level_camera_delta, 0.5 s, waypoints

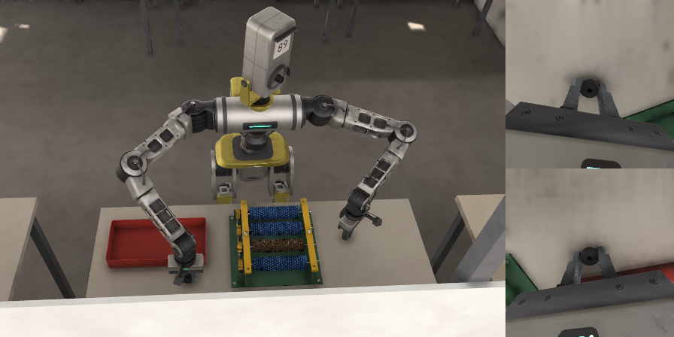R -170 1523 837, 0 100 0, -100 0 -6, 28. L 400 1525 1033, 0 100 0, -65 0 -76, 29. Base. Camera 2346, 2 75 66, 100 -3 0

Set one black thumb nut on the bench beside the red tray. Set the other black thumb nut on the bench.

R501508500500500499472 L500506500500500500471 B500500500
